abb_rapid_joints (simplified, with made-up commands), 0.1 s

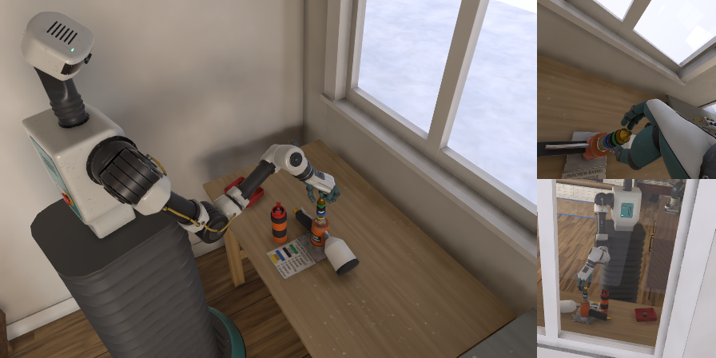R joints 25 -2 85 -26 -81 39, 552 -285 240, 0 0 -100, 75 -67 0, 36, tips 15 21 124, 24 72 125, 6 72 125, -10 41 64, -22 40 58. Torso joints 454. Base. Camera -222 -911 1213, 49 56 -66, 72 -69 -5
MoveAbsJ [24.9,-1.8,84.8,-25.6,-81.4,39.4], v10, fine, tool0;
g_MoveTo 36.2;
Set_thumb [15.0,21.0,124.0];
Set_index [23.8,72.2,125.5];
Set_middle [5.9,72.4,124.9];
Set_ring [-9.8,40.6,64.4];
Set_little [-21.8,39.7,57.9];
Set_torso [454.2];
Set_base [0.0,0.0,0.0];

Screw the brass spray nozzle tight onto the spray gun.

MoveAbsJ [22.1,5.7,92.2,-1.5,-78.3,11.1], v1000, fine, tool0;
g_MoveTo 36.6;
Set_thumb [15.3,21.2,124.0];
Set_index [23.7,72.1,125.5];
Set_middle [5.5,72.8,124.9];
Set_ring [-9.8,40.5,65.2];
Set_little [-21.6,39.9,58.0];
Set_base [0.0,0.1,0.0];
